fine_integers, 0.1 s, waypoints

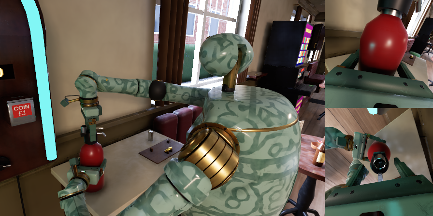R 547 35 260, 1 -1 -100, 78 -62 2, 84. L 550 28 123, 37 -93 0, -93 -37 0, 93. Base. Camera 3 649 647, 35 -88 -32, -92 -38 6
54664,3531,25990,28165,13552,100,8360,54978,2822,12347,14774,-10090,14834,9263,0,0,0

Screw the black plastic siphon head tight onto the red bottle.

54730,3548,29837,24572,19335,-47,8360,54961,2807,12292,14676,-10195,14827,8270,11,24,-4
